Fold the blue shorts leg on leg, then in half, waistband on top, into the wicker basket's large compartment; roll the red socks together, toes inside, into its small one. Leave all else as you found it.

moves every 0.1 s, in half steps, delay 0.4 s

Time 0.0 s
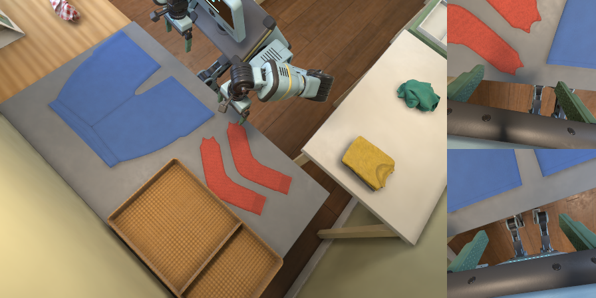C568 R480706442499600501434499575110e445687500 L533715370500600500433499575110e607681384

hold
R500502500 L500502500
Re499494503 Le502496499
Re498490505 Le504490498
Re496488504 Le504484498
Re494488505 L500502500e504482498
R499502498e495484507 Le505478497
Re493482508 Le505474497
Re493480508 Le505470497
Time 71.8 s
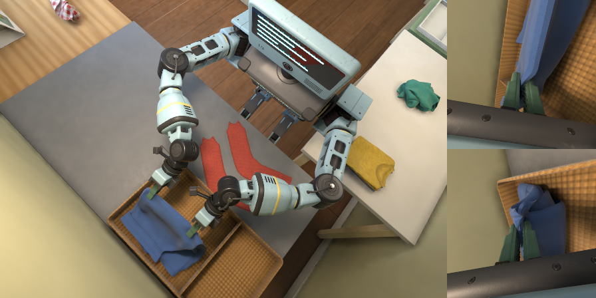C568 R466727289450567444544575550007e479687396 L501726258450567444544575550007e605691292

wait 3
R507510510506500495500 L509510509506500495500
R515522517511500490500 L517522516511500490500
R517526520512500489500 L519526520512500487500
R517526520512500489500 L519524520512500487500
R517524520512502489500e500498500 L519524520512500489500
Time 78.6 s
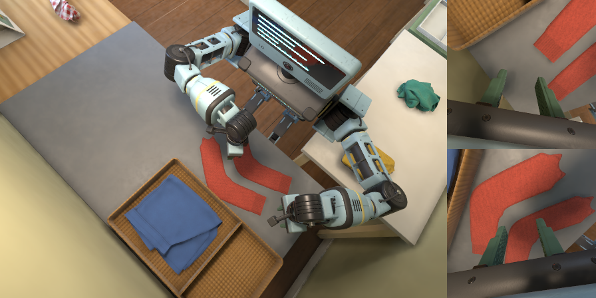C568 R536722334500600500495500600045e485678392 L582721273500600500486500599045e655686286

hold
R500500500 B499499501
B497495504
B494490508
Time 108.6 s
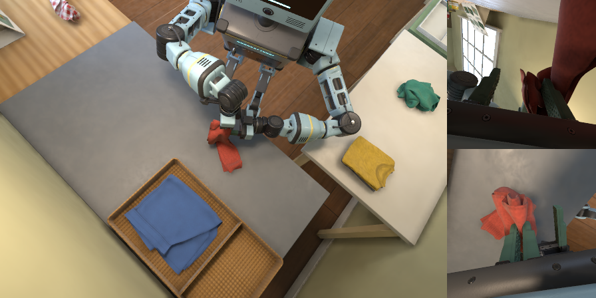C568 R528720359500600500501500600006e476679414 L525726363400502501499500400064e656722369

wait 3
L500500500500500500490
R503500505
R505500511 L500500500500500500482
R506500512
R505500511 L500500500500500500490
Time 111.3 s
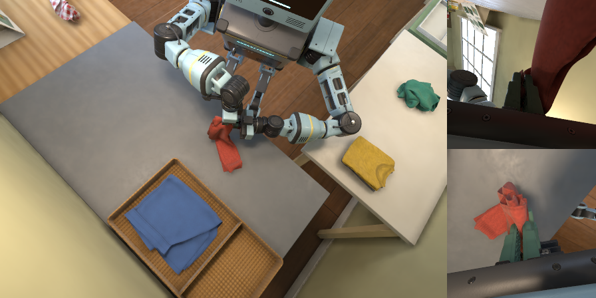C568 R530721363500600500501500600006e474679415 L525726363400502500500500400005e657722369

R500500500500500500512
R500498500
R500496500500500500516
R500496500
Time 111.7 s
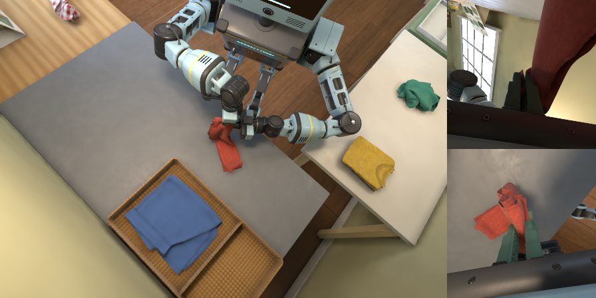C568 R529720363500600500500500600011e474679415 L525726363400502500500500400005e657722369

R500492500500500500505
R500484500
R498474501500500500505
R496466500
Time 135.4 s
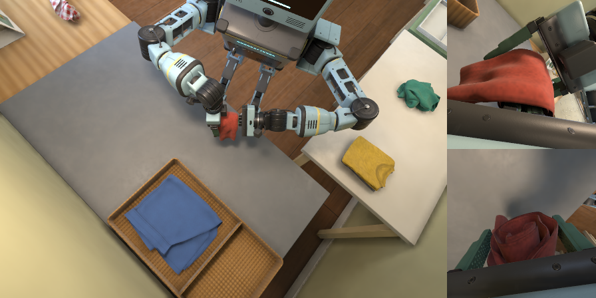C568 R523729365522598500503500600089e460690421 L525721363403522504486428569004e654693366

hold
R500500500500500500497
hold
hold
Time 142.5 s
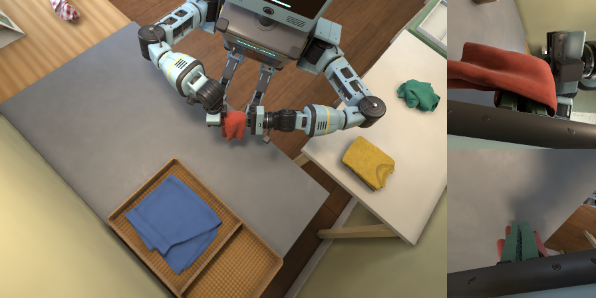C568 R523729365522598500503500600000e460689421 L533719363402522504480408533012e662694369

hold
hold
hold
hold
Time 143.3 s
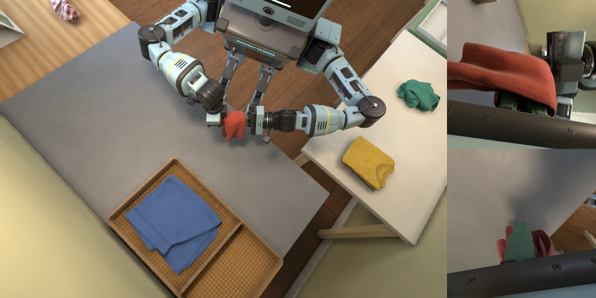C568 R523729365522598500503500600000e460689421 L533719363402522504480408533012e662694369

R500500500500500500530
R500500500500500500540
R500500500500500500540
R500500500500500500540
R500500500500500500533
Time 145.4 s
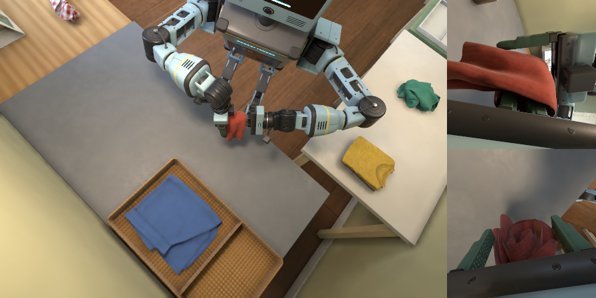C568 R530727364522598500503500600088e465688418 L533719363402522504480408533012e662694369

R500500500500500500490
R500500500500500500490
R500500500500500500493
hold
hold
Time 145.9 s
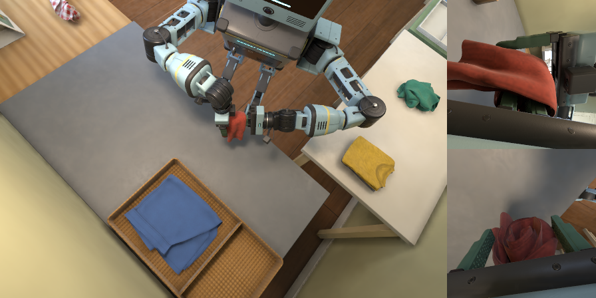C568 R531727364522598500503500600079e465688418 L533719363402522504480408533012e662694369

hold
R500500500500500500490
R500500500500500500490
R500500500500500500494
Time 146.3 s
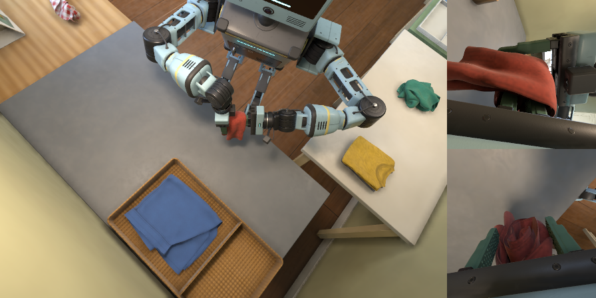C568 R531727364522598500503500600072e465688418 L533719363402522504480408533012e662694369

hold
hold
hold
R500500500500500500490
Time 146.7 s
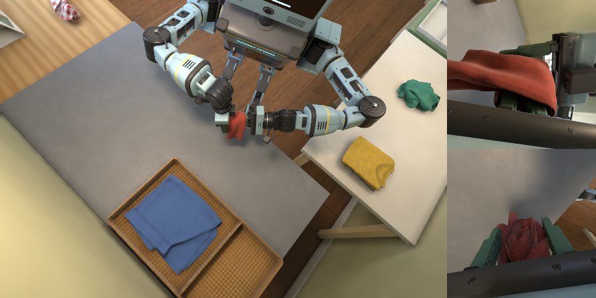C568 R531727364522598500503500600056e465688418 L533719363402522503480408533012e662694369

R500500500500500500490
R500500500500500500496
hold
R500500500500500500497
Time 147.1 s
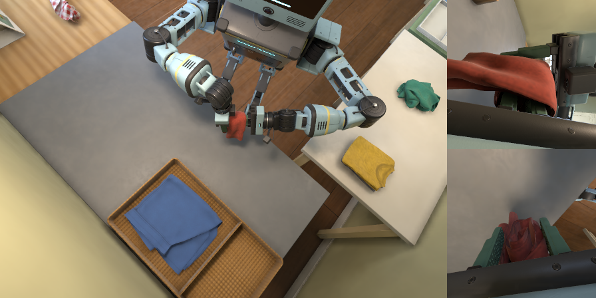C568 R531727364522598500503500600046e465688418 L533719363402522503480408533012e662694369

hold
R500500500500500500490
hold
R503500501
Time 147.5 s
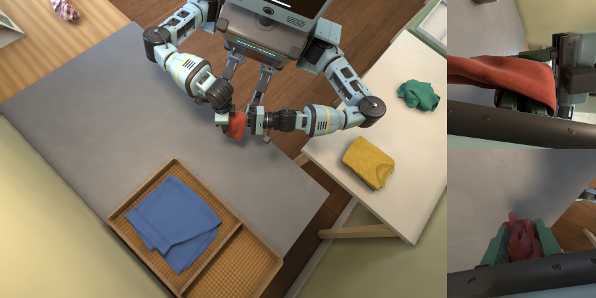C568 R530727364522598500503500600040e464688418 L533719363403522504480408533012e662694369

hold
R503500501500498500490
R503500501500498500490
R504500500499500498494
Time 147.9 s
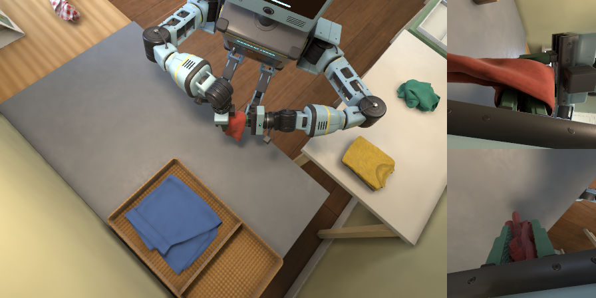C568 R530727364522598499503500600031e464688418 L534719362402522503480408533012e662694369

hold
hold
hold
R504498500500500500490
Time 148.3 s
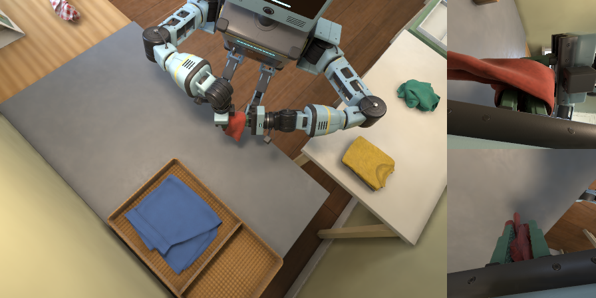C568 R530727364522598499503500600020e464688418 L534719362402522503480408533012e663694370

R504498500500500500490
R506498499500500500492
hold
R505500497500498500493
R505500497500498500493
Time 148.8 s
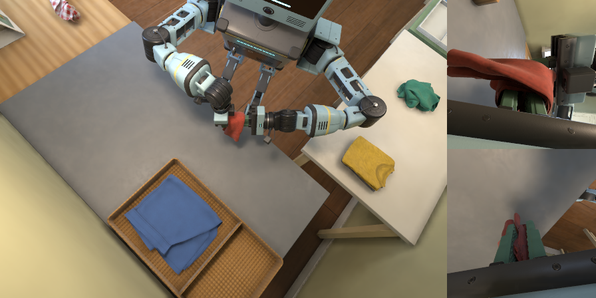C568 R530727365522598499503500600016e464688418 L534719362402522503480408533012e663694370

R506498499500500500493
hold
hold
hold
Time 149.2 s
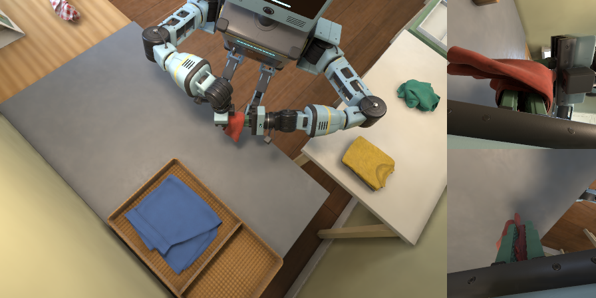C568 R530727365522598499503500600013e464688418 L534719362402522503480408533012e663694370

hold
L496502504504500500500
L497502504506500499500
L500500504508500498500
L500500504509498500500
L500500504509498500500
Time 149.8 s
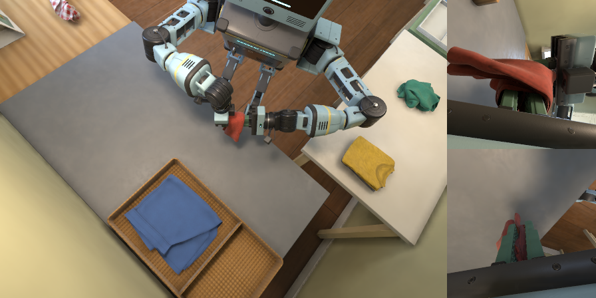C568 R530727365522598499503500600013e464688418 L534719362402522503480407532012e663694370

L502500504509500500500
R501500497 L504500503509500500500
L505498502510498497500
L506498504508498498500
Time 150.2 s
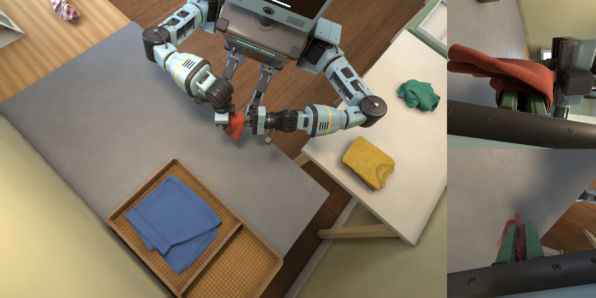C568 R530727365522598499503500600013e464688418 L535719362402521503480406526012e664694370

L508498503507500501500
L510498502509500500500
L512498501508498498500
R495502498500502500500 L513496503506498499500
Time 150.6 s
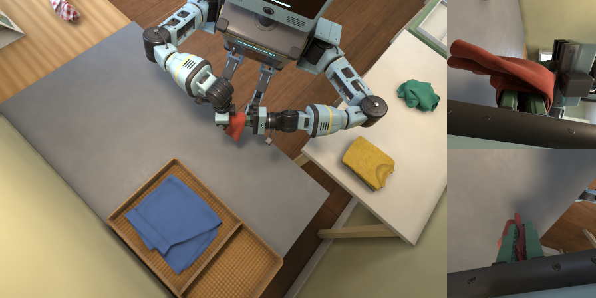C568 R531727365522598499502500600012e464688418 L536719362403522503479404519012e664693371

L514496502507500501500
L514496502509500500500
L513496500509498500500
L513496500507498501500
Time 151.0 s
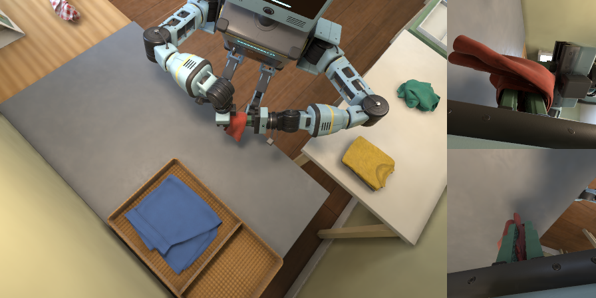C568 R531727365522598499502500600012e465688418 L537719362403522503478403514012e666693371

L513496500507500501500
L509498500504500500500
hold
hold
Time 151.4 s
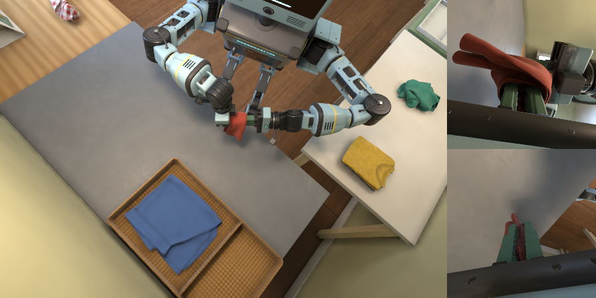C568 R531727364522598499503500600011e464688418 L540718362402522503478403508012e669694373

hold
hold
hold
hold
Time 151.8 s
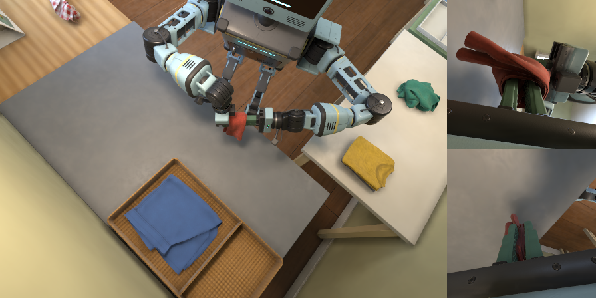C568 R531727364522598499503500600011e464688418 L541718362402522504478403506012e670695373

hold
L506498499
L511498499
L513498500
L512498501
L511496499
L513496498
L513498500
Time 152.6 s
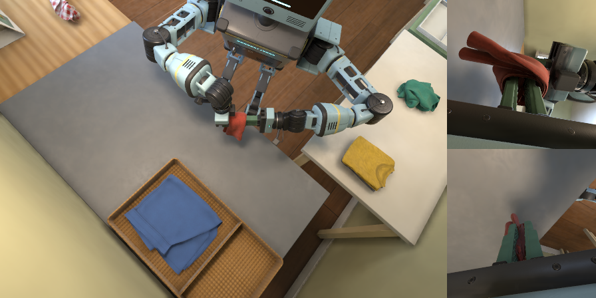C568 R531727364522598499503500600011e464688418 L543717362402522504478403506012e671695374

L513498500
L515496499
L513496500
L513498500
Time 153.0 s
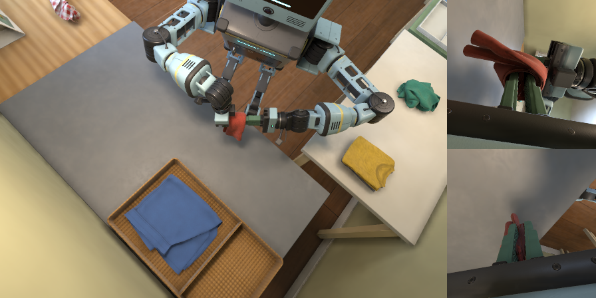C568 R530727364522598499503500600011e464688418 L546717362402522504478403506012e674696376

L515498499
L515498499
L515496499
L515496499
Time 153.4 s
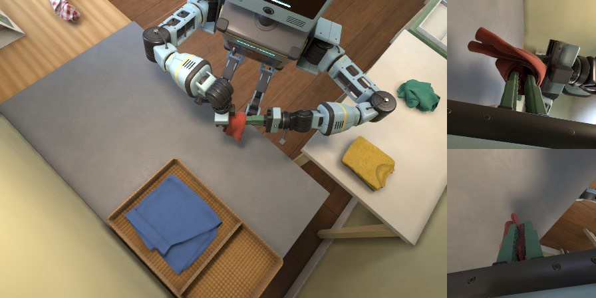C568 R530727364522598499503500600011e464688418 L549716362402522504479403506012e677696378

L517496498500500500504
L520494499
L520492499500500500504
L521490498
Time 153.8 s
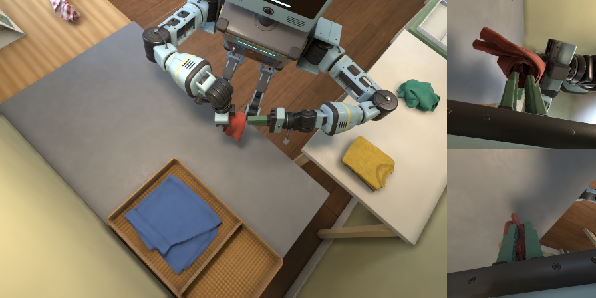C568 R530727364522598499503500600011e464688418 L552715362402522504479403506012e680697380

L522490500500500500523
L522488500
L522486500500500500531
L522486500
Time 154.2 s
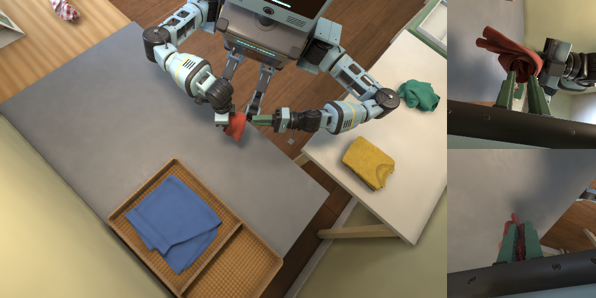C568 R530727364522598499503500600011e464688418 L557714362402522504479402506020e683698383

L521484498500500500531
L521484498
L521482498500500500531
L522482500
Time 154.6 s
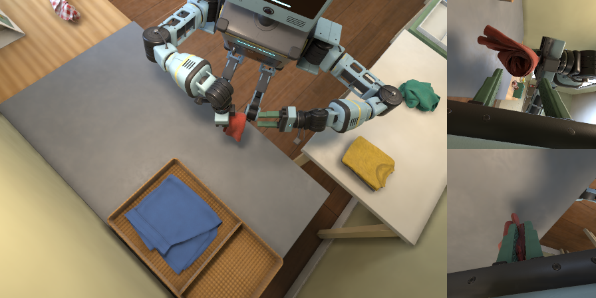C568 R530727364522598499503500600011e464688418 L562711362402522503479402506065e687698387

L520482499
L511488499
hold
hold
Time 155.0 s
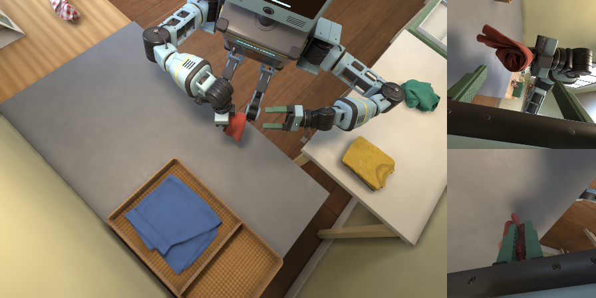C568 R530727364522598499503500600011e464688418 L566707362402522503479402506110e690698391

L500500500
hold
B500500501
B504503507
B511509519
B518516533
B524522546
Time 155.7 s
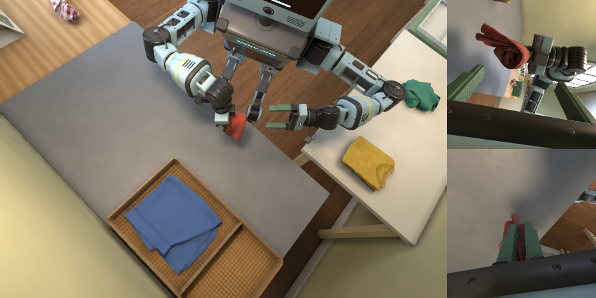C568 R530727364522598499503500600011e464688418 L568705362402522504479402506110e691697392

B530526556
B534530564
B536534570
B538536574
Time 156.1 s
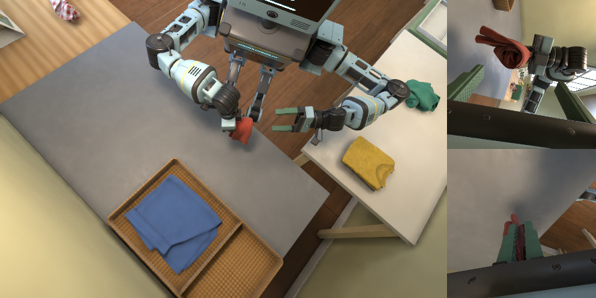C568 R542727355522598501496500600011e475688399 L579705355402522496478403504110e703697394

B538535574
R501498502 B537534571
B534531566
B530528559
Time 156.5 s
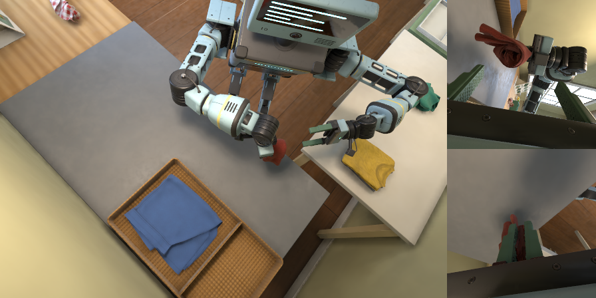C568 R577727332521598505476500597011e504688361 L614705340405522477478403500110e728697404

B525523549
B519517537
B513510524
hold
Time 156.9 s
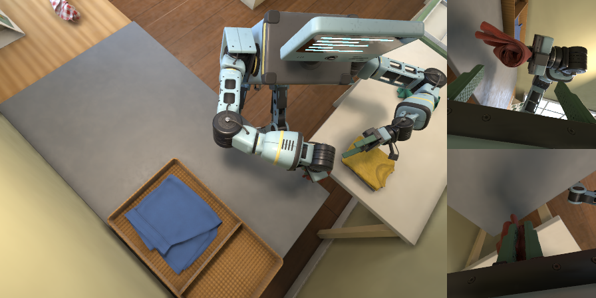C568 R619727317520598510456500590011e539688331 L653706332412522458479402495110e750697418

hold
hold
hold
hold
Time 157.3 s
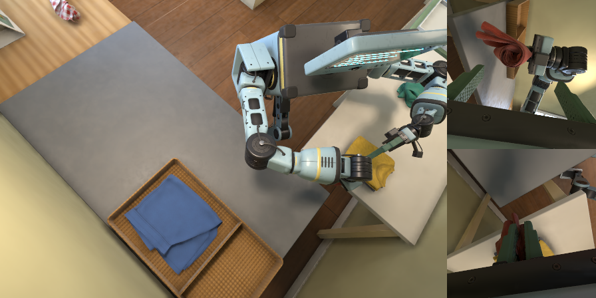C568 R640727313518598512447500585011e555688321 L672705331417521449479402493110e758697424

hold
hold
hold
hold
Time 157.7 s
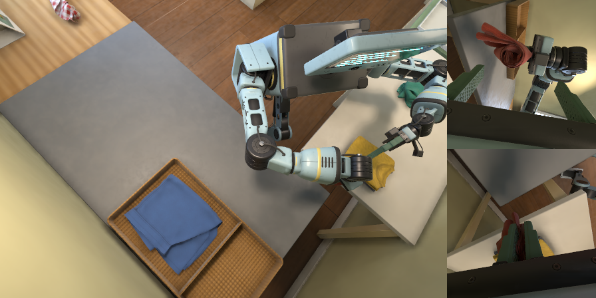C568 R638727313519598511448500585011e554688321 L671705331417522449479402493110e758697424

hold
hold
hold
hold
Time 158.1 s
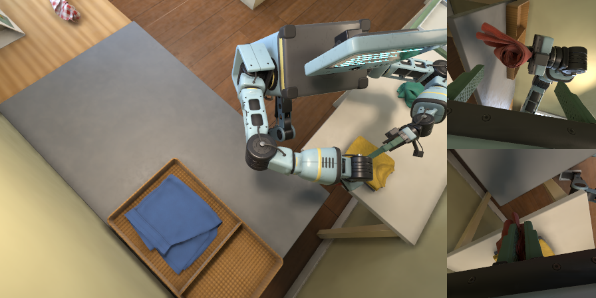C568 R639727313519598511448500585011e554688321 L671705331417522449479402493110e758697424

hold
hold
hold
hold
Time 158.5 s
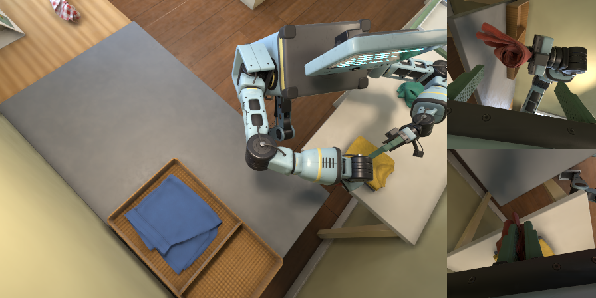C568 R639727313519598511448500585011e554688321 L671705331417522449479402493110e758697424

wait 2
R489498488500512500500
R478496478499526503500
R473494473499530503500
R472492472499530503500
R472492472499532503500
R469494471502532504500
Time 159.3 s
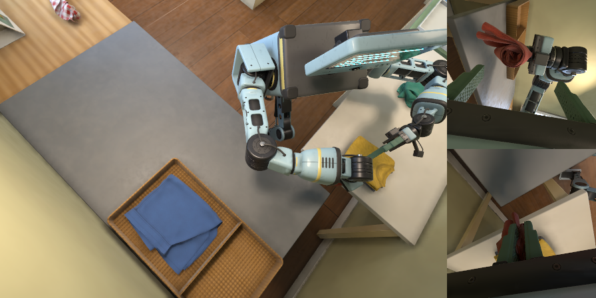C568 R637727311519598510454500589011e552687321 L671705331417522449479402493110e758697424

R469494471502534504500
R471494470502536504500
R470494468502534504500
R469494469502534504500
